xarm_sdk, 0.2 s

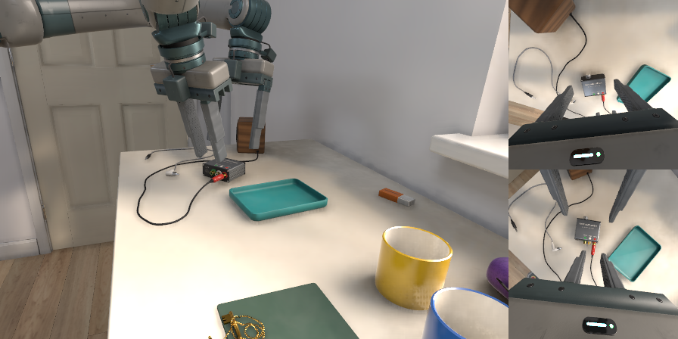R 524 101 78, 21 25 -95, 76 -65 0, 36. L 574 196 76, -15 -17 -97, 76 -65 0, 100. Camera 512 -502 262, 15 93 -34, 99 -15 3
right.set_servo_cartesian([524.1, 100.5, 78.0, 180.0, -18.9, 49.2])
right.set_gripper_position(239)
left.set_servo_cartesian([574.3, 196.2, 75.6, 179.9, 13.0, 49.4])
left.set_gripper_position(664)

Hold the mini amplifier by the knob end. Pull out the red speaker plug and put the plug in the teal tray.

right.set_servo_cartesian([524.4, 100.6, 75.1, 180.1, -19.0, 49.1])
left.set_servo_cartesian([574.1, 196.6, 76.0, 179.9, 13.0, 49.4])
